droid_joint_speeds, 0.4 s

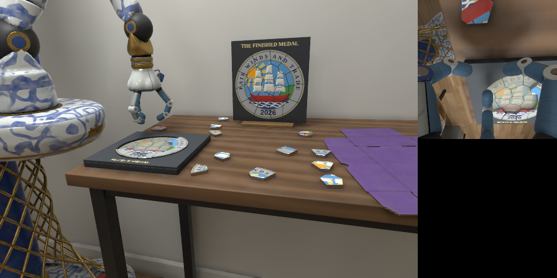R joints -59 24 -38 137 31 28 30, 338 127 51, 0 -1 -100, 82 -57 0, 48, tips 0 -32 133, 28 16 133, -28 16 133. Torso joints 539. Base. Camera 738 -608 246, -27 91 -30, 96 27 -5

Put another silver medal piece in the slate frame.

[-0.15, 0.25, 0.36, -0.25, 0.02, -0.05, -0.06, 0.66, 0.000, 0.000, 0.000, 0.000, 0.000, 0.000, 0.000, 0.000, 0.000, 0.000, 0.000, 0.000, 0.000]
